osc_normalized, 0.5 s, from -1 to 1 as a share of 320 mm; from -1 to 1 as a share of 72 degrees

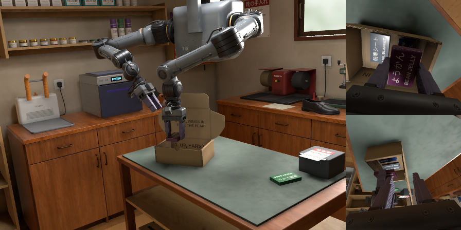R 291 -124 1052, -8 57 -82, -98 -18 -2, 40. L 357 25 951, 0 0 -100, 16 -99 0, 54. Base. Camera 1471 839 1359, -79 -58 -22, -58 81 -7

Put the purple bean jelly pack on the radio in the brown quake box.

[0.000, 0.000, 0.000, 0.000, 0.000, 0.000, 0.15, -0.008, -0.018, 0.001, 0.003, -0.002, 0.001, -0.10, 0.000, 0.000, 0.000]
